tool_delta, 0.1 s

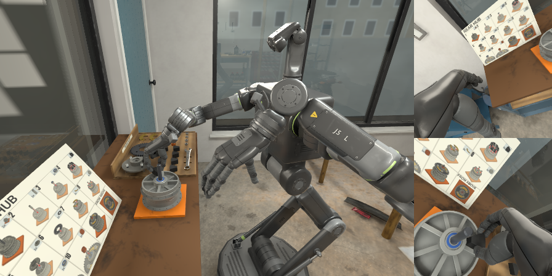R -200 487 755, 0 100 0, -100 0 -2, 24, tips 14 28 125, 24 66 125, 6 67 126, -10 43 56, -22 41 51. L 54 316 425, 0 100 1, 97 0 23, 96, tips 15 12 123, 21 -106 124, 4 -106 125, -13 -107 122, -28 -104 102. Base. Camera 617, 0 43 90, 100 0 0

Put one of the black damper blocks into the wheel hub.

R500500512500500501485t501511498i499495499m500494498r500500500l501500500 L500500500500500500500 B500500500
